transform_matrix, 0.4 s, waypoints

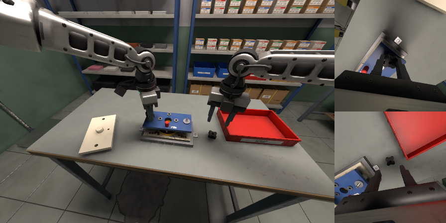R 431 -184 102, 0 0 -100, -37 -93 0, 52. L 462 81 99, 0 0 -100, 94 35 0, 31. Base. Head 1 40. Camera 124 2 400, 76 2 -64, 2 -100 0
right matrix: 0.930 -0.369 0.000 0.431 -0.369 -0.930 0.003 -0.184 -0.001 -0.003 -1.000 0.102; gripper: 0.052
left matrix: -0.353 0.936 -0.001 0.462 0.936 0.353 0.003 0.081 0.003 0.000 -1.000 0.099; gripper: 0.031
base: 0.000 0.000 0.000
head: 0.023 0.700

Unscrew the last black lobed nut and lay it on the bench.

right matrix: 0.930 -0.369 -0.001 0.431 -0.369 -0.930 0.003 -0.184 -0.002 -0.002 -1.000 0.102
left matrix: -0.971 0.237 -0.003 0.463 0.237 0.971 0.001 0.080 0.003 0.000 -1.000 0.099; gripper: 0.000
